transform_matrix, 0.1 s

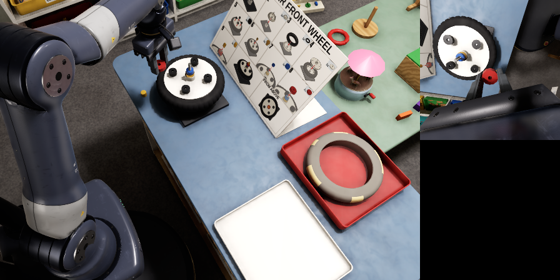R 433 307 181, -1 0 -100, -88 -47 1, 33. Base. Camera 249 -266 843, 24 41 -88, 86 -51 0
matrix: 0.474 -0.880 -0.008 0.433 -0.881 -0.474 -0.001 0.307 -0.003 0.007 -1.000 0.181; gripper: 0.033
base: 0.000 0.000 0.000

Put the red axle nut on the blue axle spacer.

matrix: 0.774 -0.633 -0.013 0.461 -0.633 -0.774 0.002 0.303 -0.011 0.006 -1.000 0.185; gripper: 0.000
